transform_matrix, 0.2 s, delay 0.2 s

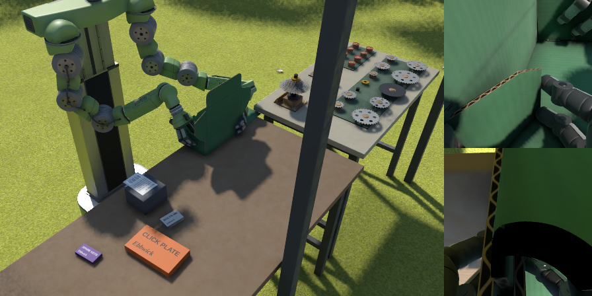R 482 88 822, 62 1 -79, -1 100 1, 4, tips 18 -12 144, 18 7 145, -18 7 146, -18 -11 146. L 532 288 813, 31 -89 -34, -95 -28 -14, 39, tips 19 28 146, 18 -27 147, -18 -28 146, -18 28 147. Base. Camera 1527 -985 2002, -49 60 -63, 77 64 1
right matrix: -0.785 -0.009 0.619 0.482 -0.004 1.000 0.009 0.088 -0.619 0.005 -0.785 0.822; gripper: 0.004; thumb: 0.018 -0.012 0.144; index: 0.018 0.007 0.145; middle: -0.018 0.007 0.146; ring: -0.018 -0.011 0.146
left matrix: -0.030 -0.951 0.308 0.532 -0.370 -0.276 -0.887 0.288 0.928 -0.140 -0.344 0.813; gripper: 0.039; thumb: 0.019 0.028 0.146; index: 0.018 -0.027 0.147; middle: -0.018 -0.028 0.146; ring: -0.018 0.028 0.147
base: 0.000 0.000 0.000

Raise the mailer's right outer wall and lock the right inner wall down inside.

right matrix: -0.754 -0.016 0.657 0.481 -0.018 1.000 0.004 0.087 -0.657 -0.009 -0.754 0.801; gripper: 0.000; thumb: 0.018 -0.008 0.142; index: 0.018 -0.023 0.125; middle: -0.018 -0.026 0.123; ring: -0.018 0.026 0.121
left matrix: -0.046 -0.953 0.299 0.526 -0.405 -0.256 -0.878 0.285 0.913 -0.161 -0.374 0.797; gripper: 0.024; thumb: 0.019 0.026 0.146; index: 0.018 -0.024 0.146; ring: -0.018 0.046 0.149
